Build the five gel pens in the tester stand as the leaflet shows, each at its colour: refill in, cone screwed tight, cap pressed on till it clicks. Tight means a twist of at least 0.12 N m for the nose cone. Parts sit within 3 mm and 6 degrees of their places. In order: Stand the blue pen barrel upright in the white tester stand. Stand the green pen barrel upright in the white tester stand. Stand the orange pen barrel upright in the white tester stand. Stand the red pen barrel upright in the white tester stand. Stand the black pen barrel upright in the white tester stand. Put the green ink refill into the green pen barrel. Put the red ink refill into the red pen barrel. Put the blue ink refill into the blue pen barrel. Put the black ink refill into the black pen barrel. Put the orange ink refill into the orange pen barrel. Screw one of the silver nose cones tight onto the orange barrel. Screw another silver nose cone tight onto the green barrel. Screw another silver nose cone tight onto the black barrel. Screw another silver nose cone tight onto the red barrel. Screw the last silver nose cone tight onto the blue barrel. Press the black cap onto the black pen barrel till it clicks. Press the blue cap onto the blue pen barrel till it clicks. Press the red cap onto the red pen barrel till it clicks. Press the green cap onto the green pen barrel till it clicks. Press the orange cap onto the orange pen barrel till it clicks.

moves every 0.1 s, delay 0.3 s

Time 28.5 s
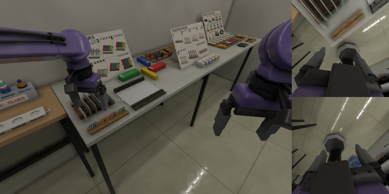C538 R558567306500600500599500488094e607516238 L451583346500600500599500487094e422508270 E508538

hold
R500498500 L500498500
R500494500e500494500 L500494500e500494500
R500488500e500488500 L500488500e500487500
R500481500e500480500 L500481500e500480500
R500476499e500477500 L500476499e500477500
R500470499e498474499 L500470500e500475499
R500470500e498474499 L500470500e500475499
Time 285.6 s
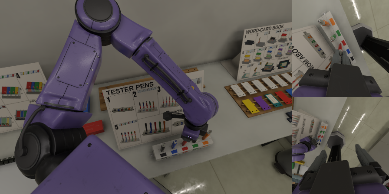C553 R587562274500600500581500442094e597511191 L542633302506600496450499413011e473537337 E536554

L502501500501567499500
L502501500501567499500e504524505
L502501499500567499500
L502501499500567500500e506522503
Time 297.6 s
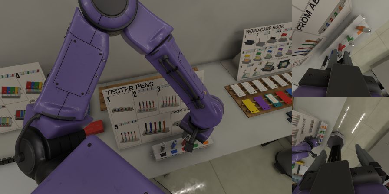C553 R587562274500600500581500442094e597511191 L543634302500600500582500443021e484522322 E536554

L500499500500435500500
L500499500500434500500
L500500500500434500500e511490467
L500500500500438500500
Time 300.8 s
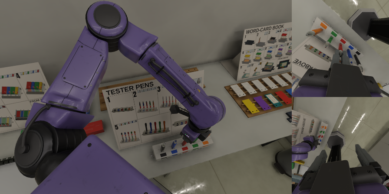C553 R587562274500600500581500442094e597511191 L542634302499600500421500438011e477540337 E536554

L500500500499564500500
L501500500499560500500e495522507
L501500500500541500500
L500500500500520499500
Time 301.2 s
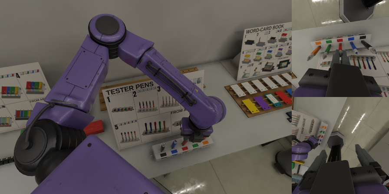C553 R587562274500600500581500442094e597511191 L542634302500600501401500515011e475549341 E536554

hold
L500500499
hold
hold
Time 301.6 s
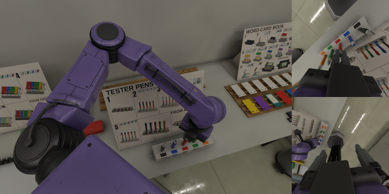C553 R587562274500600500581500442094e597511191 L542634302500600500419500558011e473554343 E536554

hold
L500500500500515500500
L500500500500531500500
L501500500500541500500e498515503
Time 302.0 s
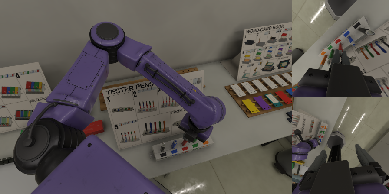C553 R587562274500600500581500442094e597511191 L542634302500600501419500558011e473554343 E536554

L501500500500543500500
L501500500499543500500
L500500500499544499500e495515503
L500501500500544499500
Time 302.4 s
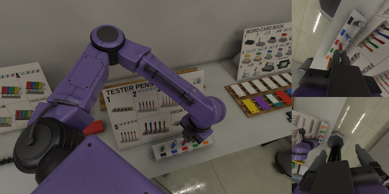C553 R587562274500600500581500442094e597511191 L542634302500600501446499584011e473557344 E536554

L500501500500544499500e497516502
L501500500500544500500
L501500500500544500500e498516501
L501501500500543500500
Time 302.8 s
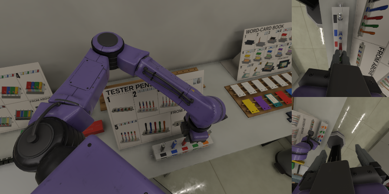C553 R587562274500600500581500442094e597511191 L543634302501600500498500600011e472562345 E536554

L501500500500541499500
L500500500500528499500
hold
hold
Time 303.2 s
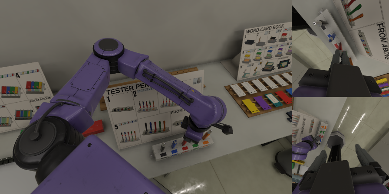C553 R587561274500600500581500442094e597511191 L543633302500600500551500586011e471567345 E536554

L501500500500501500500
hold
hold
hold
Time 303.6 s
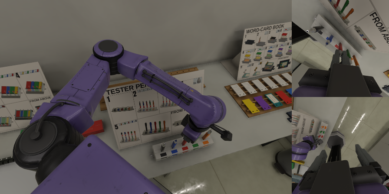C553 R587561274500600500581500442094e597511191 L543633302501600500566500575011e471569345 E536554

L500500500500476499515e500497500
L500500500500453499510
L499500500500438500500e502483499
L500500500500435500500
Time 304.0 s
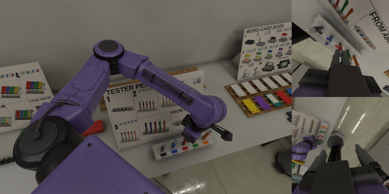C553 R587561274500600500581500442094e597511191 L543633302500600499565500576012e471569345 E536554

L500500500500434500500e503481498
L500500499500434500500
L499500499500434500500e504480496
L500499500500434500500
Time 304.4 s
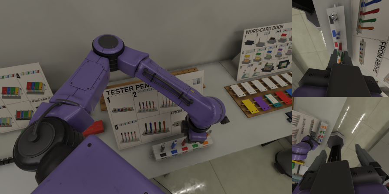C553 R587562274500600500581500442094e597511191 L543635302501600500495500600021e472564345 E536554

L500499500499434500500e504480495
L500499500499434500500
L500500500500434500500e503481495
L500500500500438500500
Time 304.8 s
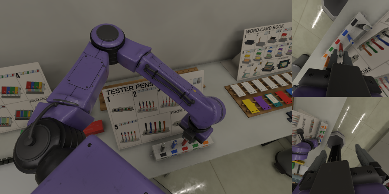C553 R587562274500600500581500442094e597511191 L543634302501600500422500563021e473556343 E536554

L500500500500458500500
L499500500500480500500
hold
hold
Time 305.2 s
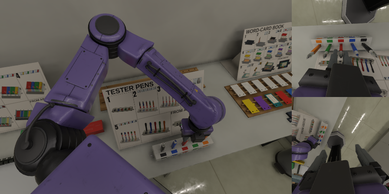C553 R587562274500600500581500442094e597511191 L543634302501600500401501488021e475549341 E536554

hold
L500500500500515500479
L500500500500531500500e498512504
L500500500500542500500
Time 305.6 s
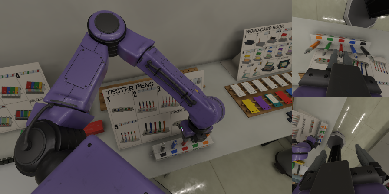C553 R587562274500600500581500442094e597511191 L543634302501600500402501478021e475546340 E536554

L500500500499544500500e496518506
L500500500499544500500
L501500500500543500500e496516505
L501500500500544500500
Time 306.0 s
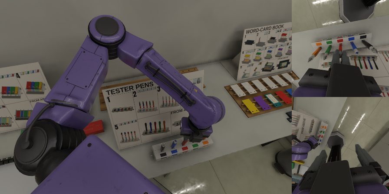C553 R587562274500600500581500442094e597511191 L542634302501600500401501516011e474550342 E536554

L501500500500542500500
L501500500500534499500e497512503
L500500500500491500500
hold
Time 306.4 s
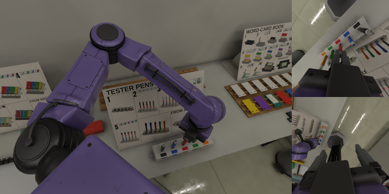C553 R587562274500600500581500442094e597511191 L543634302500600499424500565011e473555343 E536554

hold
hold
hold
L500500500500507500500
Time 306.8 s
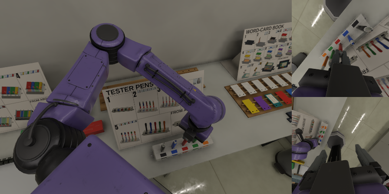C553 R587562274500600500581500442094e597511191 L542634302500600499424500565011e473555343 E536554

L500500500500514500500
L500500499500517500500e500508501
L500500500500516500500
L500500500500511500500
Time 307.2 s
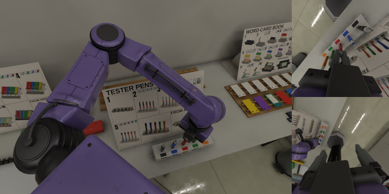C553 R587562274500600500581500442094e597511191 L542634302500600499426500568011e473555343 E536554

hold
hold
hold
L500500500500500500515
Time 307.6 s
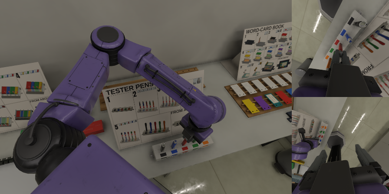C553 R587562274500600500581500442094e597511191 L542634302499600499439500579011e473557344 E536554

hold
hold
hold
L500492500
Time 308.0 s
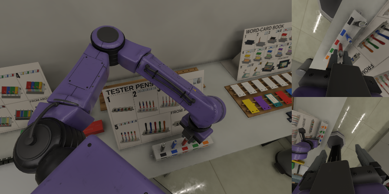C553 R587562274500600500581500442094e597511191 L542634302499600499439500579026e473557344 E536554

L500479500
L498467505503493501500
L494463514507482503500e496467493
L489462524511472506500e495462490
L485462530512466507500
